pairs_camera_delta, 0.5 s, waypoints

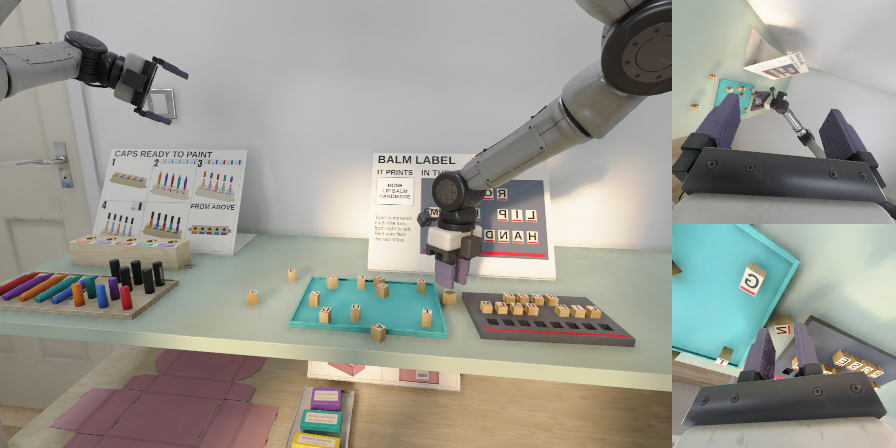R 223 105 733, 0 96 27, 84 -14 52, 26. L -351 -273 819, 85 32 41, 40 -91 -13, 94. Base. Camera 1151, 0 -96 -27

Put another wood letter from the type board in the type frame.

R: position x=-5 y=+2 z=+7 rotation rx=+0.0 ry=+5.7 rz=+1.6 | L: position x=+0 y=+0 z=+0 | base forward=+0 left=+0 turn_left=+0.0
